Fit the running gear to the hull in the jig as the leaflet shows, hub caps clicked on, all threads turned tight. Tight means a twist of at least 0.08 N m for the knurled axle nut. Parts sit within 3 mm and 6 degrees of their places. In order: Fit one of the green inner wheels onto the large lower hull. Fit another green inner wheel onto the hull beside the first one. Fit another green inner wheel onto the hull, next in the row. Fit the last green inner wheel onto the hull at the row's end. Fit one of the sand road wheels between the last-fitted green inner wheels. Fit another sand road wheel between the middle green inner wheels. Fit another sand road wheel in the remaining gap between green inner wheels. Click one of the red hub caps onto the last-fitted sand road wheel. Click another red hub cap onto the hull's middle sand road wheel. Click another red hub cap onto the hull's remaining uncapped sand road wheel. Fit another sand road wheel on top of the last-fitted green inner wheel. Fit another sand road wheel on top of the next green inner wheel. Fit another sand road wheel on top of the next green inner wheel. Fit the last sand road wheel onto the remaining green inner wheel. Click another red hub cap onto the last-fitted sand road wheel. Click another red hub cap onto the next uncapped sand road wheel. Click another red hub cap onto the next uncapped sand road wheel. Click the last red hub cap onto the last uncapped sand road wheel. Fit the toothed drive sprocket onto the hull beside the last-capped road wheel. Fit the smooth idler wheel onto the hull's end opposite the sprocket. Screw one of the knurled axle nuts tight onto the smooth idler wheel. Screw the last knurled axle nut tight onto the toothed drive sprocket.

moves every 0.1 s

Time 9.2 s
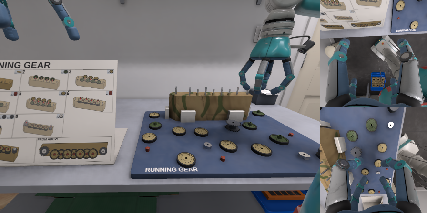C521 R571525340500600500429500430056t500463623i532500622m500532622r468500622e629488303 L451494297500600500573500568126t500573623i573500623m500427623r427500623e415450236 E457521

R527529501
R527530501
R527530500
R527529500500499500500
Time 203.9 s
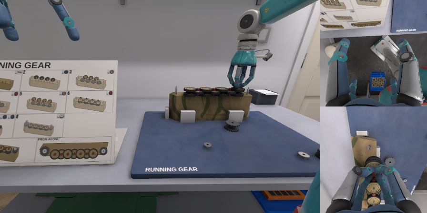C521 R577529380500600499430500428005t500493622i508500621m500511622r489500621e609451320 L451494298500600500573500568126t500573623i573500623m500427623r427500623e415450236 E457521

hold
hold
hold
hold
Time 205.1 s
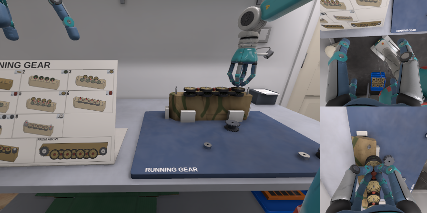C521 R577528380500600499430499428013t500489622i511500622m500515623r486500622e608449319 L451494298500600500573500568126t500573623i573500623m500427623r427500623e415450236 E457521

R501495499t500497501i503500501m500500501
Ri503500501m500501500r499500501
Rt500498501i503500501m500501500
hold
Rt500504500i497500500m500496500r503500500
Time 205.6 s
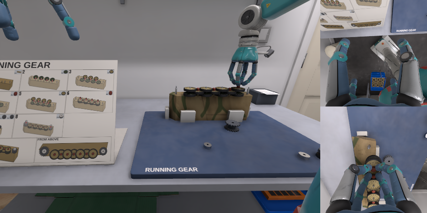C521 R578527380500600499430499428016t500486623i515500623m500515623r485500623e608448319 L451494298500600500573500568126t500573623i573500623m500427623r427500623e415450236 E457521

R500498500t500505500i496500500m500495500r505500500
Rt500505500i495500500m500495500
Rt500505500i495500500m500495500r505500500
R501499499t500505500i495500500m500495500r505500500
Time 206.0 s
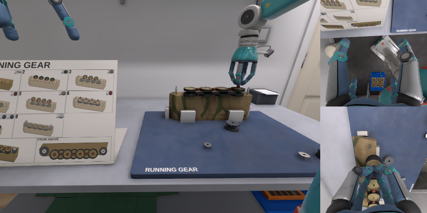C521 R577526380500600499430499428004t500492623i509500623m500509623r490500623e608449319 L451494298500600500573500568126t500573623i573500623m500427623r427500623e415450236 E457521

R501500499t500505500i495500500m500495500r505500500
Rt500505500i494500500m500494500r506500500
R500502499t500503498i495500498m500496498r505500498
R500503499t500508496i489500494m500489494r511500494
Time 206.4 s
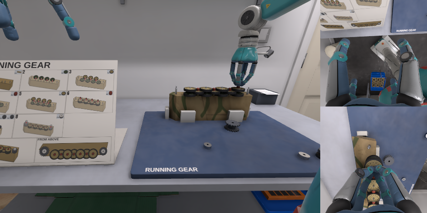C521 R577527380500600499430499428001t500493624i508500625m500507624r492500625e608449319 L451494297500600500573500568126t500573623i573500623m500427623r427500623e415450236 E457521

R501505499t500508495i489500493r511500493
R501506500
R501507500
R501508500
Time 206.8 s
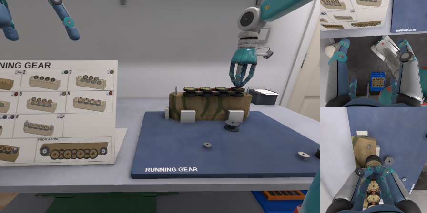C521 R577528380500600499430499428000t500494624i507500624m500507624r493500624e608450320 L451494297500600500573500568126t500573623i573500623m500427623r427500623e415450236 E457521

R501499500
Rm500490494
hold
hold
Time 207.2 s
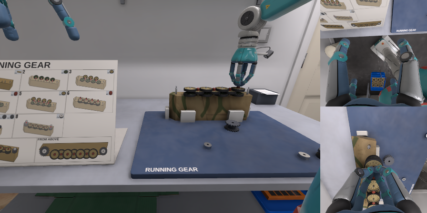C521 R577527380500600499430499428000t500494624i507500624m500507624r493500624e608449319 L451494298500600500573500568126t500573623i573500623m500427623r427500623e415450236 E457521

hold
hold
Rt500504498i494500497m500494497r506500497
R501499499t500500499i499500499m500499499r501500499
R501495499t500493500i507500500m500507500r493500500
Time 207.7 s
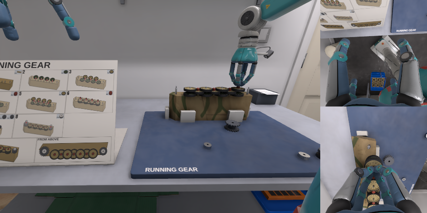C521 R577527380500600499430499428002t500493624i508500624m500508624r491500624e608449319 L451494298500600500573500568126t500573623i573500623m500427623r427500623e415450236 E457521

R501492500t500489499i510500499m500510499r490500499
R501491500
R500493499m500506500
R500496499t500498500
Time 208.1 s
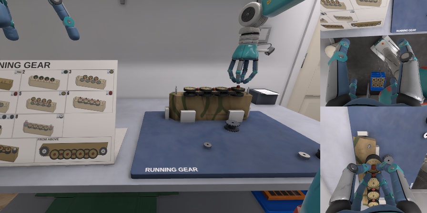C521 R577524380500600499430499428021t500483623i517500623m500517623r483500623e608447319 L451494298500600500573500568126t500573623i573500623m500427623r427500623e415450236 E457521

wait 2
Rt500504501i504500499m500496500r504500500
Ri508500502
Rt500505500i508500502
Rt500505499i508500502m500496500r504500500
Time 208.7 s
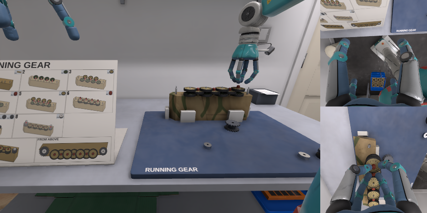C521 R577524380500600499430499428015t500486624i522500624m500514623r485500623e607447319 L451494298500600500573500568126t500573623i573500623m500427623r427500623e415450236 E457521

Ri508500502
Rt500502500i508500502m500497500r504500500
Ri508500501
Ri509500501
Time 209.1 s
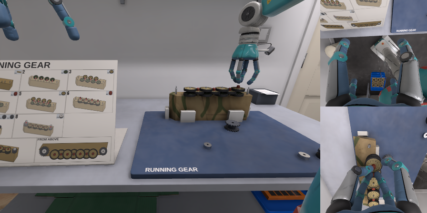C521 R577524380500600499430499428008t500490623i532500626m500511623r489500623e607447319 L451494298500600500573500568126t500573623i573500623m500427623r427500623e415450236 E457521

Ri509500501m500499500
Ri509500501
Ri509500500
Ri509500500
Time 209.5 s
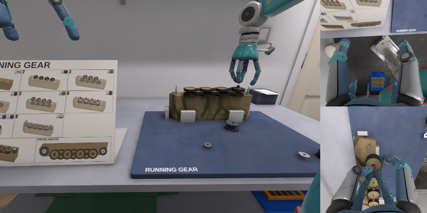C521 R577524380500600499430499428007t500490623i543500627m500510623r490500623e607447319 L451494298500600500573500568126t500573623i573500623m500427623r427500623e415450236 E457521

R500498501500500501500i509500500
R494497505500499501500i509500499
R486496510501498501500i509500499
R480495516501498502500i509500499
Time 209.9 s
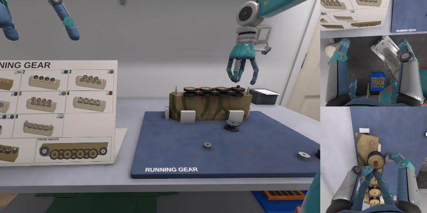C521 R574524382499600499432499427007t500490623i554500627m500510623r490500623e609453321 L451494298500600500573500568126t500573623i573500623m500427623r427500623e415450236 E457521

R475494520502498503500i509500498
R473494522502498503500i508500498
R472494522502498502500i507500499
R472499521502497502500
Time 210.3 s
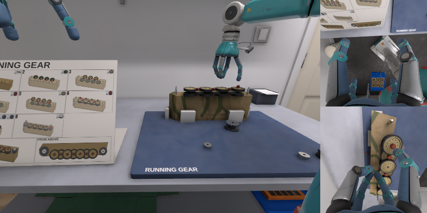C521 R563521392495600501434498425007t500490623i564500625m500510623r490500623e605473330 L451494298500600500573500568126t500573623i573500623m500427623r427500623e414450236 E457521

R473505521503497502500i503500499
R474510520503497502500i504500499
R474513520502498502500
R475515520502498502500
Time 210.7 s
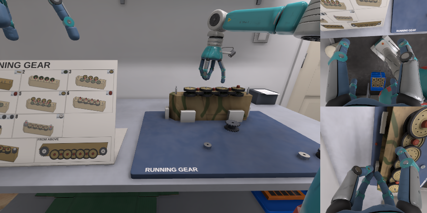C521 R551525401492600504437498422007t500490623i569500624m500510623r490500623e593482338 L451494297500600500573500568126t500573623i573500623m500427623r427500623e415450236 E457521

R477516519503497502500i502500500
R482522514503497502500i502500499
R487528510503498503500i503500499
R493532505503498503500
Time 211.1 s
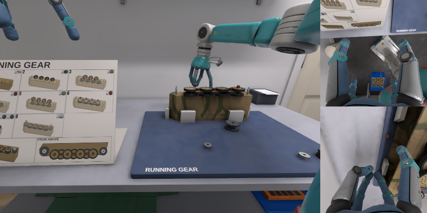C521 R542536408488599507440498420007t500490623i571500623m500510623r490500623e584489341 L451494298500600500573500568126t500573623i573500623m500427623r427500623e415450236 E457521

R498534502503498502500
R499534501503497502500
R500532500502497502500
R500524500502499501500
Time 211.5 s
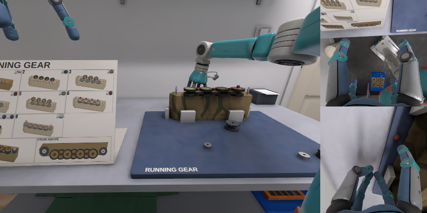C521 R541551409484598510444499417007t500490623i572500623m500510623r490500623e584496340 L451494298500600500573500568126t500573623i573500623m500427623r427500623e415450236 E457521

R500515500502500501500
R500509499
R500504499
R500501500
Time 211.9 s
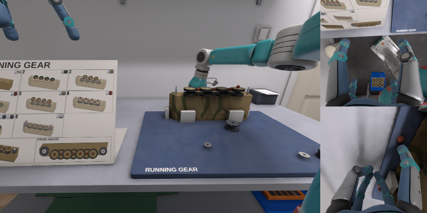C521 R541556409484598511444500417007t500490623i572500623m500510623r490500623e584498339 L451494298500600500573500568126t500573623i573500623m500427623r427500623e415450236 E457521

hold
hold
R501498499
hold
